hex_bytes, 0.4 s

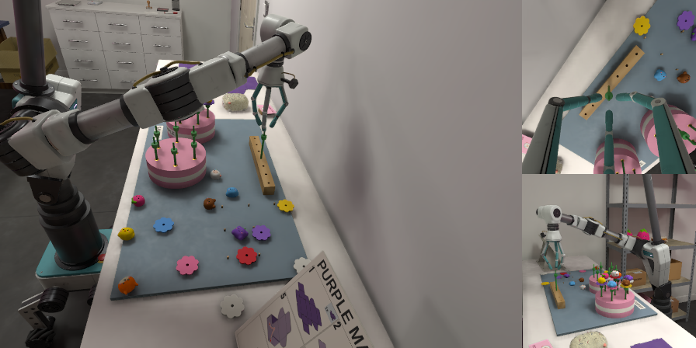R 64 465 858, 0 100 0, -94 0 -34, 32, tips 0 -22 200, 19 11 199, -19 11 199. Base. Camera 652, 7 62 78, 99 -11 0

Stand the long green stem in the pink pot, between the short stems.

8027F596C800800800D18800800800800800800800800800800800800
